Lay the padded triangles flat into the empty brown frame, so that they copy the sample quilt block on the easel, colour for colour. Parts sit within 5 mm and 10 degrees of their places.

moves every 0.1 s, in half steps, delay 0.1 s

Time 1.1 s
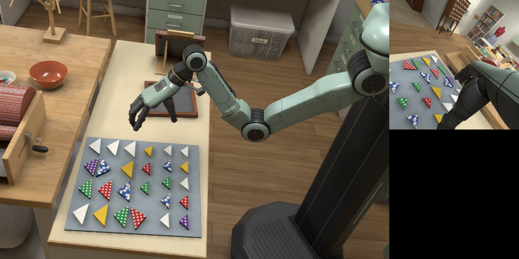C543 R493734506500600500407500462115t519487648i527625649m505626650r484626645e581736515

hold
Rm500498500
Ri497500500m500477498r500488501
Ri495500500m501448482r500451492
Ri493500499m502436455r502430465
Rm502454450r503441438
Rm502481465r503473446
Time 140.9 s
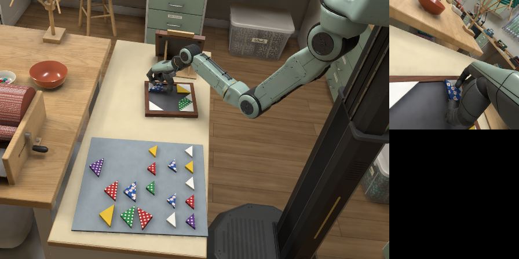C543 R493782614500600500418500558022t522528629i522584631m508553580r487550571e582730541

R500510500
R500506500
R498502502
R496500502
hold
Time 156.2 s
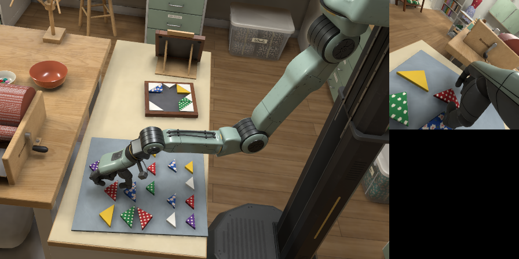C543 R461782469501600501400501507028t522524629i522589631m508552589r487549579e573731496

R500504502498500502500
hold
hold
R496510502
R492520503500502500500
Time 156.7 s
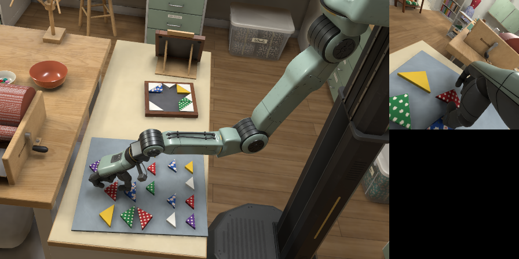C543 R461783469500600500400500507028t522524629i522589631m508552589r487549579e574731497

R494520501
R498516500
hold
R502502500
hold
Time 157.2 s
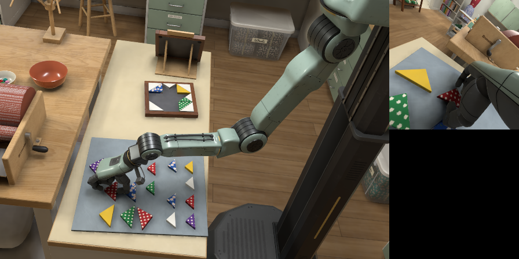C543 R460787470500600500400500508028t522524629i522589631m508552589r487549579e573731496

R500502500t500504500i500496500
Rt501505500i501495500
Ri501495500
Rt500504500i501495500
Rt500500499i500498499
Rt500501499i500497498m500500496r500500497
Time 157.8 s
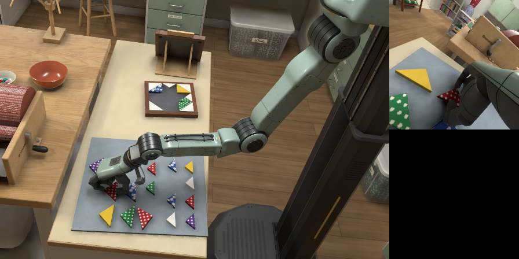C543 R460787470500600500400500508022t522527629i523584631m508552589r487549579e573731496

Rr500500496
Rt500504499i500497499m500500496
Rt500503499m500500496r500500497
Rm500500496r500500497
Rt500502499r500501497
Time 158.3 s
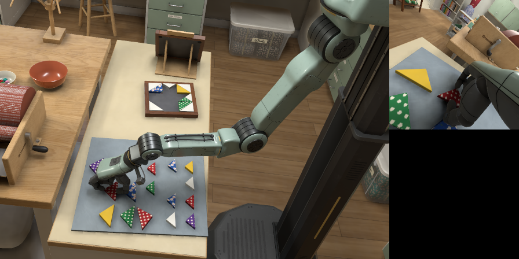C543 R460787470500600500400500508022t522527629i523584630m508553583r487549574e573731496

R500498500
R500492500
R500478500
R500462500r500500501
R503458510500506500500
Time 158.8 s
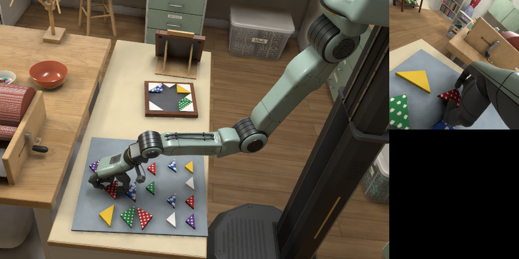C543 R460782470500600500400500508022t523527629i522584630m508553582r487550572e573731496

R507462525500514500500
R514472549500526498500
R521486576500540498500
R527496597500554500500
R533500613502562500500
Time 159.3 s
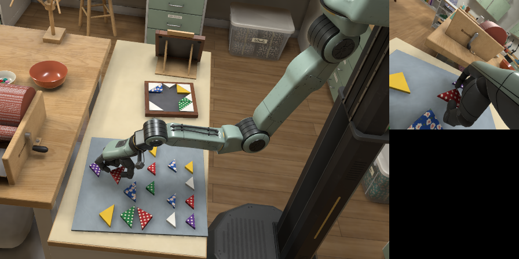C543 R465776486500600499408500538022t523527629i522584630m508553582r487550573e577733500

R536500619502564500500r500500499
R536502621502566498500t500502499
R536502621502566498500m500500499
R534500623502566500500r500501499
R534500621502566498500
